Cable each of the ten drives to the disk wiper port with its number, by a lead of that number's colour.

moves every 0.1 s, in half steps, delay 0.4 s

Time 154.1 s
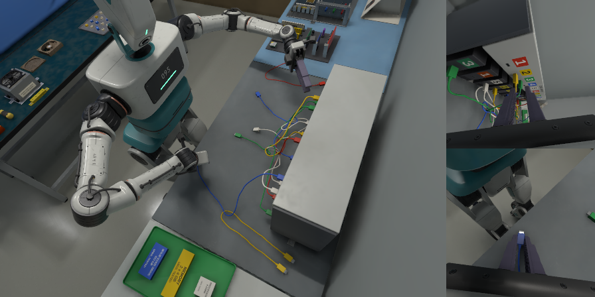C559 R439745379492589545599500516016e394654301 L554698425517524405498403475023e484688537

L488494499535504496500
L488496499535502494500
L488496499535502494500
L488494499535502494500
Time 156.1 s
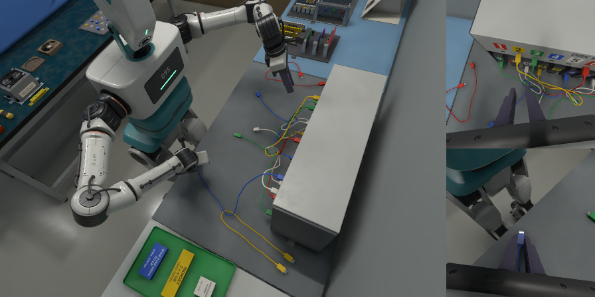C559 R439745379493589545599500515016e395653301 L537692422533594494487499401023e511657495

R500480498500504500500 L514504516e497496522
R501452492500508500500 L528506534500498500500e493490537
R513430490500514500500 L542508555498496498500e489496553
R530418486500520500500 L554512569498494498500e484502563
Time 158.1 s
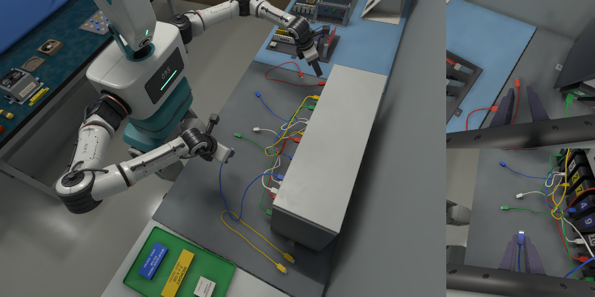C559 R479713369531589535575500434016e398635307 L578725473544590507515500401031e500668525

R541484493500536500500e527470525 L500500500
R541482493500536498500e527468527
R543482493500536498500e529470530
R543482491500536500500e532470532
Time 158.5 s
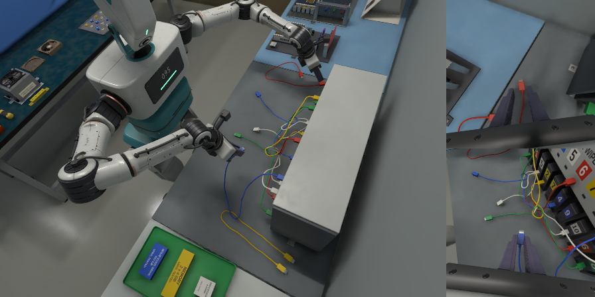C559 R489709368539588525554500416016e403629311 L581734475545589508516500401031e500670525

R543484491500534500500e534474536
R547482492500534498500e534474538
R550480490500536498500
R552480490500536500500
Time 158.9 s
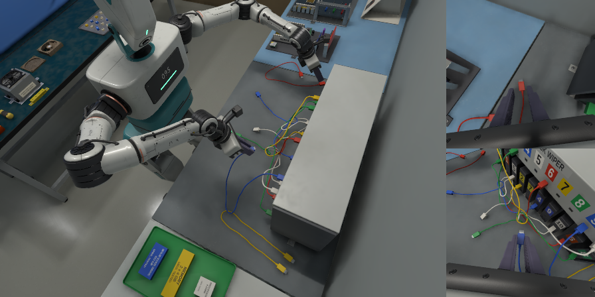C559 R498706366545588513529500404016e410622317 L581734475545589508516500401031e500670525

R558484489500536500500
R562492487500536498500
R556522489500534498500e552504549
R546554487500534498500e557524541
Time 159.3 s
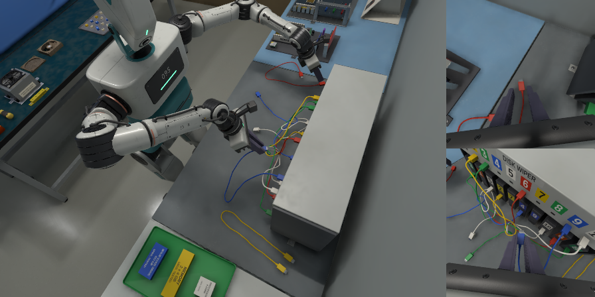C559 R509701364547588501502500400016e418617326 L581734475545589508516500401031e500670525

R531580490498532498500e555548525
R519598492498528498500e551566510
R513600494500524498500e545568508
R511594493500520500500e538574503
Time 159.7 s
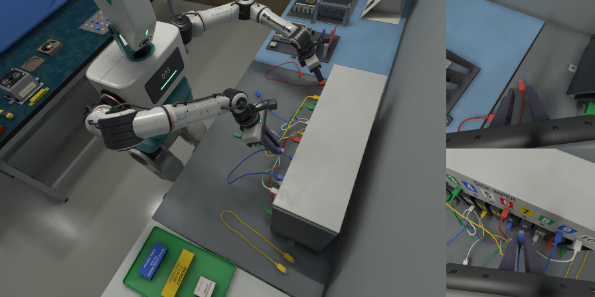C559 R522704361546588488475500403016e430620336 L581734475545589508516500401031e500670525

R507576495500510500500e526562499
R504552497
R502524498
R500508500
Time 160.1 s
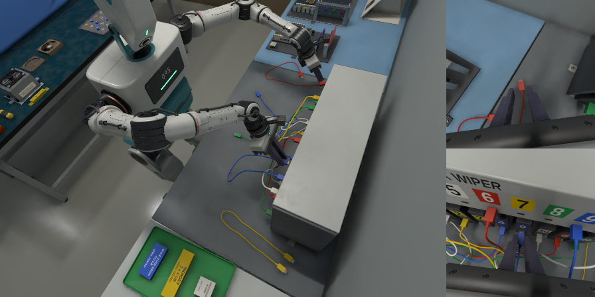C559 R526724360543588479455500411016e441635338 L581734475545589508516500401031e500670525

hold
hold
R504500499498500498500 L510522501
R510500497499498496500 L520544500
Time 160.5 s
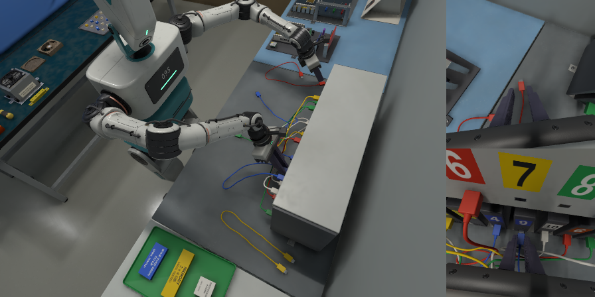C559 R527734359542588477453500412016e442640338 L581734475545589508516500401031e500670525

R513502496 L518546500
R511500493 L512532497
R513502492 L506522499
R520502488498500498500 L502516498
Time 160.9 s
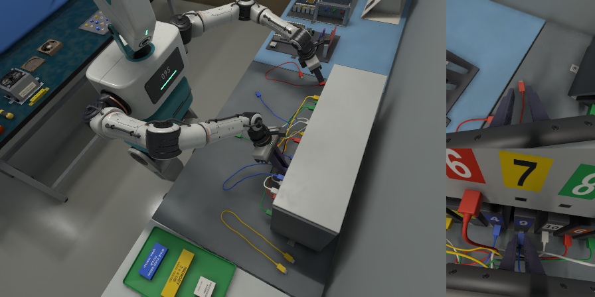C559 R528734359543587477453500412016e443640338 L582738475545589508516500401031e500671524

R526502489497500496500 L502510500500498500500
R530502486497500494500 L502506500500498500470
R536502482497500492500
R541502479497498490500
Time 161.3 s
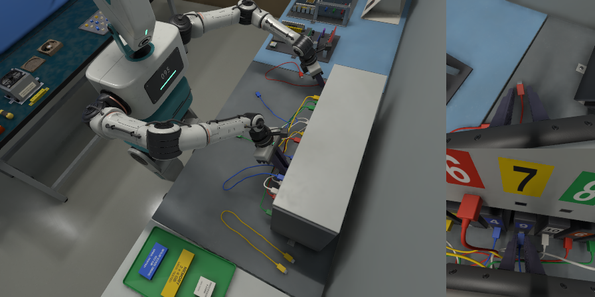C559 R529734358543587477454500411016e443641338 L585744475545589508516500401031e501674521

R539500481e503520494 L504506499
R534500482e501520492
R526500487497500492500e499512494
R515500492499500496500e497506494
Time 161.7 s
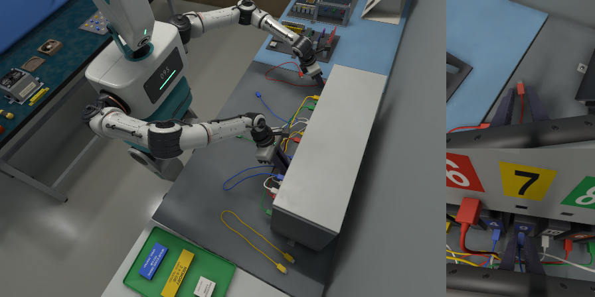C559 R530734358543587476453499412016e444642339 L584744475545589508517500401031e501674521

R508500497500500496500e497498496
R504500500500500498500
R502500500
hold
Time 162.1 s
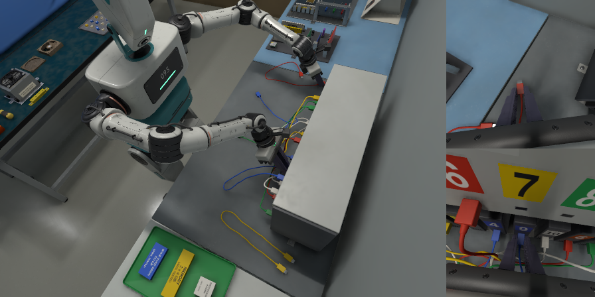C559 R530734358543587477453499411016e443645337 L584744475545589508517500402016e501674521

hold
R502500500500500500514 L498480500500502500500
L494450497500504500500
L487418492498506500500
L480404485500508500500
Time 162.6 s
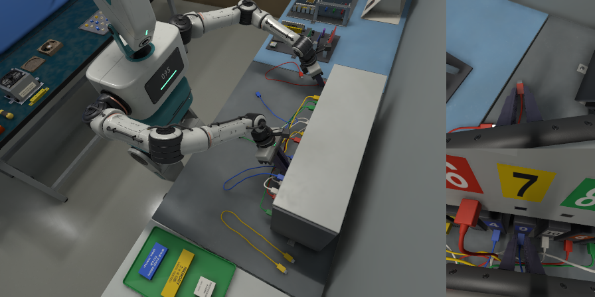C559 R530734358544587477454500411016e443644337 L585744475545589508517500402016e501674521

L471404472500510500500
R498498502500500498512 L465410457500514500500
R489480507 L460416447500518498500
R476456511500498500500 L457420440500520498500e507472493
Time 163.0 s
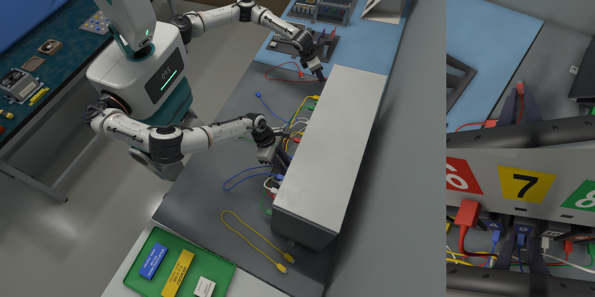C559 R531734357543587477453500412030e443644337 L583734474546589506514500401016e500671524

R464432518500496500500 L455426438500522498500
R457418523500496500500e465438486 L454432434500526498500
R453412524500494500500 L448446427500528498500
R451412524498490500500 L443462421500526498500
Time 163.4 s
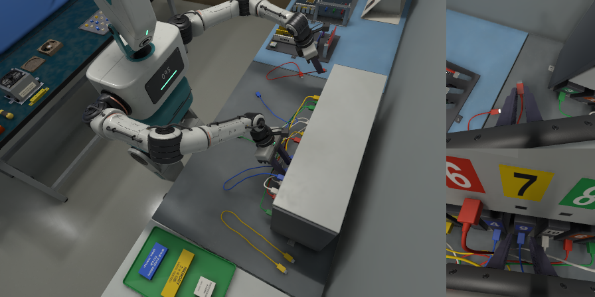C559 R529731359544587477454500411042e441640336 L574712464547588500502500400016e501664524

R446418516498488500500 L442484416498526498500
R437424504500488498500e437452470 L444506417498524498500
R427440487500484498500 L460544429498522500500
R419458468498482498500 L482576447500520500500
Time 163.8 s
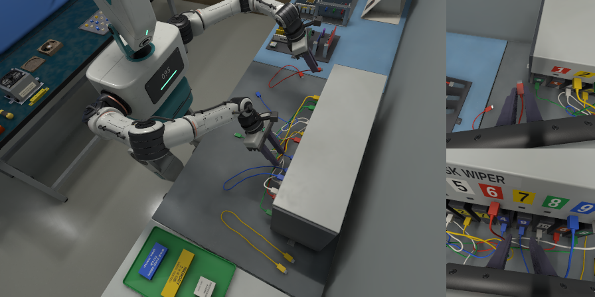C559 R520715363546586478457500410042e435630333 L565699451548587493484500401016e502661521

R417478454498482498500 L504598468498516500500
R418492444498482498500 L516604484498512498500
R421498436498482498500e383530437 L519604490498510498500e493534505
R430500429500482498500e380540447 L521598491500508498500e498530500
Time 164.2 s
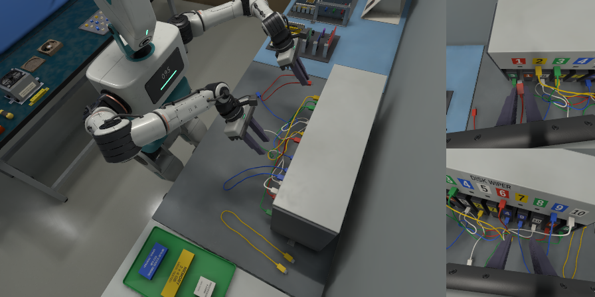C559 R506698364550585483467500406042e421620325 L553701433548586483467500406016e505662515

R458500418500484500500 L526572489e501524488
R489500408500486500500 L528542487
R522500406500488500500 L519518492
R543500409498490498500
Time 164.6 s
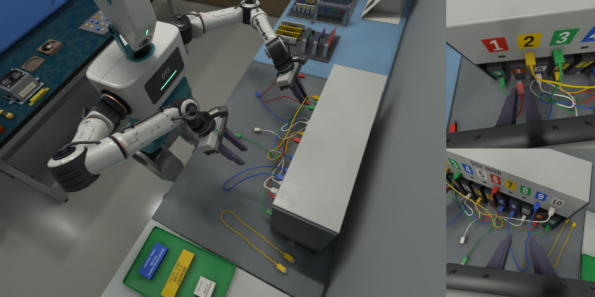C559 R487695350555583490482500402042e389627308 L556726428546586478456500410016e505672515

R553498412498492498500
R555498412e526504499
R555498412498498500500e536498502
R557498412e542502503
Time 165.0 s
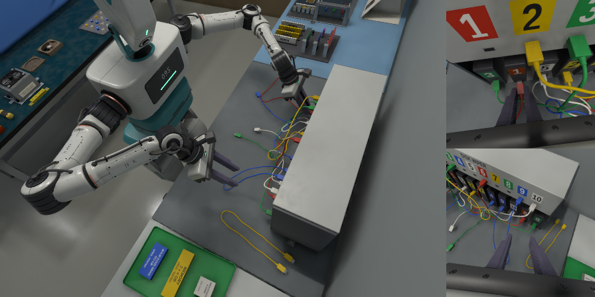C559 R486695330557582497493501400042e379636303 L561734425546586477456500410016e505674512

R557498414e548506504
R557498414e552508506
R555506414e560516507
R554520418e563524510
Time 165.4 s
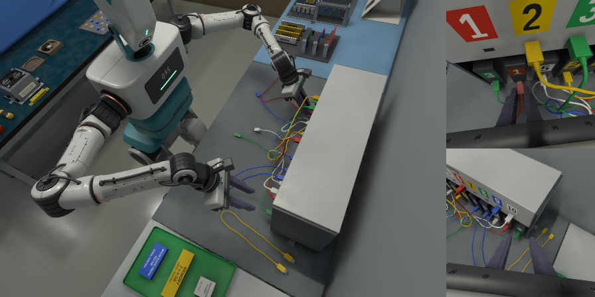C559 R499694311557582498496500400042e387637304 L561734426546586477456500410016e505674512

R544548433e555532509
R534574454e544540505
R519592474e524542501
R509600491e514544498
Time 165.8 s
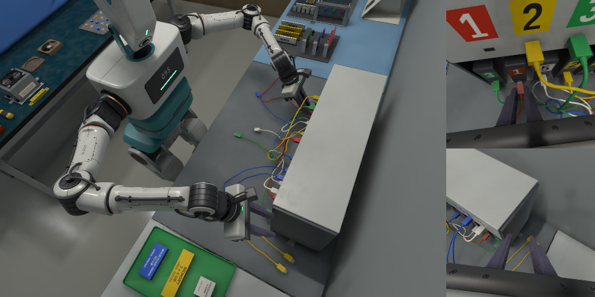C559 R511695292557582498496501400042e400641305 L561734426546586477456500410016e505674512

R506604499e508546499
R504600500e514546500
R502580500e514536502
R502556500
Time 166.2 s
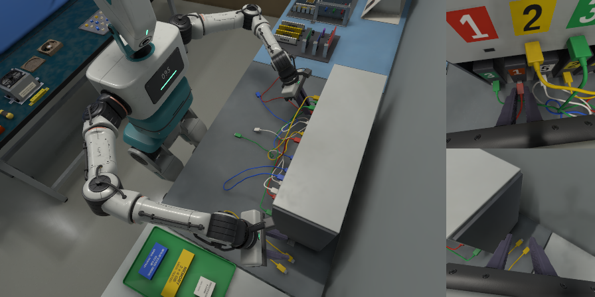C559 R517712283557582498496500400042e407650306 L561734426546586477456500410016e505674512

R500528500
hold
hold
R510522499500500500495 L504500497500502502500
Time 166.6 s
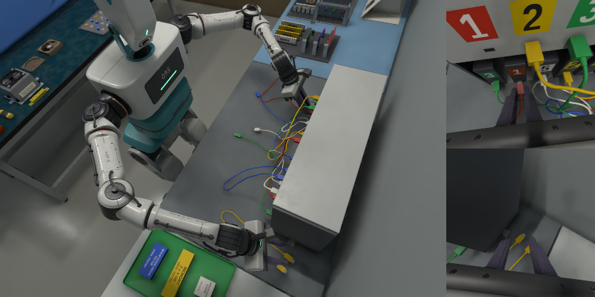C559 R518730283557582498496500400042e410657306 L561734426546586477456500410016e505674512

R518544498 L511500495502504502500
R518544498 L511500493502504502500
R510530497 L511500495
R504520499 L513500494
